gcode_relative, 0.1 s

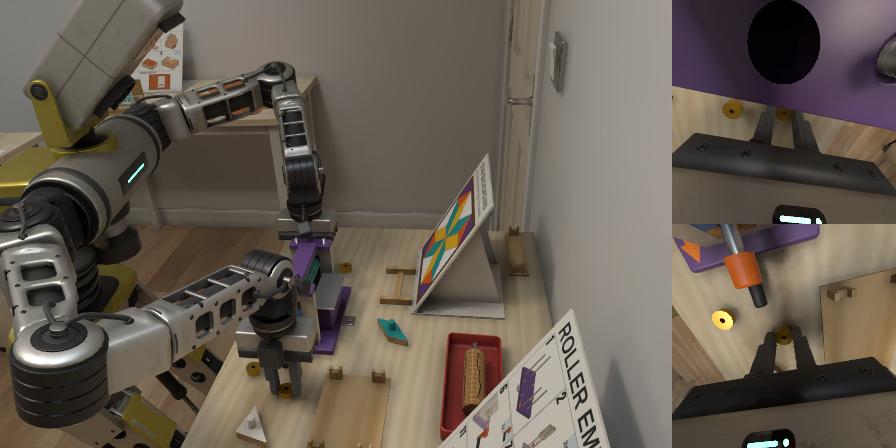R 369 -234 820, 0 0 -100, 99 -14 0, 24. L 382 98 820, 0 0 -100, -99 14 0, 24. Base. Camera 534 -863 1456, -9 87 -49, 100 5 -8

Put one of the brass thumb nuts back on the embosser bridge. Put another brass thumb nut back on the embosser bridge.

T1 G91 G1 X0.0 Y-0.1 Z6.0 A0.0 B0.0 C0.0 S0.0
T2 G91 G1 X-0.1 Y0.0 Z7.0 A0.0 B0.0 C0.0 S0.4
